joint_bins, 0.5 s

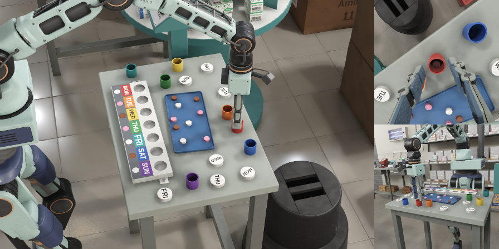R joints -2 61 -16 63 16 59 5, 665 -76 59, -1 -1 -100, -35 -94 1, 48. Torso joints 422. Camera 226 -1313 1329, 16 69 -71, 97 -24 -1

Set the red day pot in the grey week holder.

129 134 129 126 129 124 128 90 128
